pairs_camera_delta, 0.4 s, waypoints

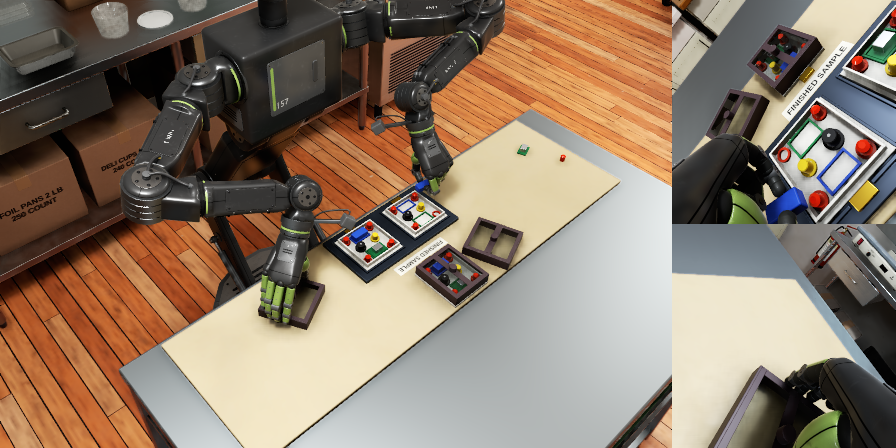R -86 149 1367, 0 69 72, -34 68 -65, 96, tips 15 -13 123, 21 106 124, 4 106 126, -12 105 122, -28 100 105. L 208 -88 1566, 0 57 82, -49 -72 49, 6, tips 18 -32 107, 18 -60 108, 7 -44 64, -10 -43 57, -22 -41 52. Base. Camera 1122, 0 -70 -72

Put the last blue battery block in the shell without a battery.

R: position x=-1 y=+1 z=+0 rotation rx=-0.1 ry=+0.0 rz=+0.0 grip=-7 thumb thumb_x=+0 thumb_y=+9 thumb_z=+2 index index_x=+0 index_y=-3 index_z=+1 middle middle_x=+0 middle_y=-2 middle_z=+0 ring ring_x=+0 ring_y=-2 ring_z=+0 little little_x=+0 little_y=+0 little_z=+0 | L: position x=-40 y=+32 z=-13 rotation rx=+1.8 ry=-8.3 rz=-8.1 grip=-6 thumb thumb_x=-1 thumb_y=-2 thumb_z=-1 index index_x=+1 index_y=+5 index_z=-2 middle middle_x=+0 middle_y=+0 middle_z=+1 ring ring_x=+0 ring_y=+1 ring_z=+0 little little_x=+0 little_y=+0 little_z=+1 | base forward=+0 left=+0 turn_left=+0.0
